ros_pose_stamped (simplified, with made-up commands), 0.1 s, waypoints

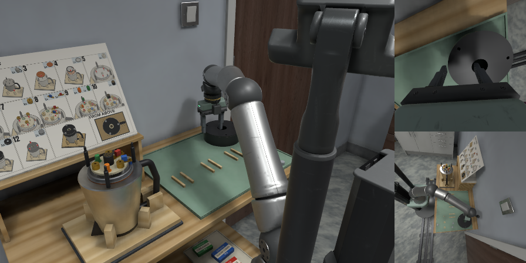R 604 -268 64, 0 -1 -100, -23 -97 0, 66. Base. Camera -242 484 620, 70 -56 -45, -62 -78 0
pose: {position: {x: 0.6044, y: -0.2676, z: 0.0639}, orientation: {x: 0.993, y: -0.115, z: 0.001, w: 0.002}}
gripper: {position: 0.0663}
base: {forward: 0.0000, left: 0.0000, turn_left: 0.000}

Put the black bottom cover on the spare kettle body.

pose: {position: {x: 0.6045, y: -0.2679, z: 0.0649}, orientation: {x: 0.993, y: -0.120, z: 0.001, w: -0.002}}
gripper: {position: 0.0192}
base: {forward: 0.0000, left: -0.0007, turn_left: 0.000}
